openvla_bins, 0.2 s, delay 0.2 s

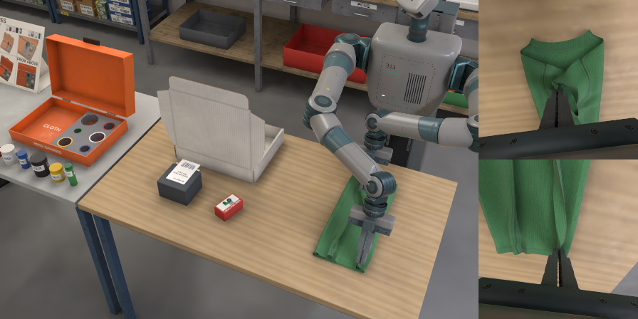R 379 309 1679, -13 91 40, 89 28 -35, 4. L 438 100 1901, -9 88 47, 89 28 -35, 2. Base. Camera 2183, -3 -75 -66

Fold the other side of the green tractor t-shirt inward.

127 128 128 128 128 128 38 127 128 128 128 128 128 35 128 128 128
